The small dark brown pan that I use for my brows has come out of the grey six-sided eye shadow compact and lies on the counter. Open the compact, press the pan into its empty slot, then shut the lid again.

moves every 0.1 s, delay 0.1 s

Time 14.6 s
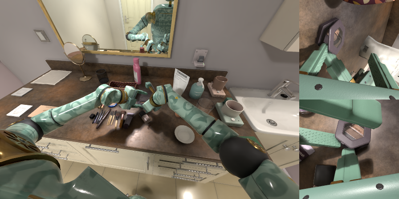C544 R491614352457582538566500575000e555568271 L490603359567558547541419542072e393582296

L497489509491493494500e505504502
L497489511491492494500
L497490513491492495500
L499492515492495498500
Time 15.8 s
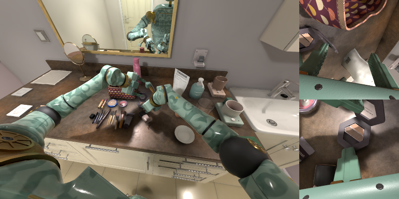C544 R491614352457582538566500575000e555568271 L490596374560568542533431564072e402579308

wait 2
R501499499 L497498496
R503495497 L494495491500501501497
R508484494500500500500 L491492482500502503500
R515474490501500501500 L491490474501505507462
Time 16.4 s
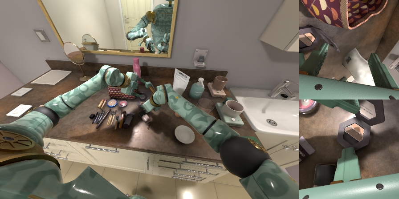C544 R492613351457582538566500575000e558567271 L488595372560568542534431564069e399576307

R523468485502500503500 L496491470503511513500
R529466482503500504500 L502494469504517519490
R535463480503500505500 L507497469504522523500
R538460478504500505500 L509499468504524525500
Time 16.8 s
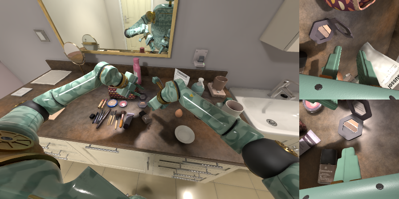C544 R502600345454579541566500575000e577566267 L487592360552578535558438553028e397568311

R538460477504500505500 L510502468502526525500
R537462478503500504500 L510505469501526523500
R535464479503499504500 L510507470499527522500
R532466481503499504500e531497479 L509507469498528521500e531492520
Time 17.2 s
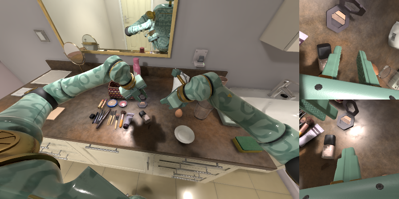C544 R515586337450574545567500575000e591564261 L491593349535590524587459528028e404563318

R526473484502500504500 L509507468496530521500
R518481489502500503500 L510508466494531520500
R509490495 L509510469494529517500
L508513472494524513500e528488512
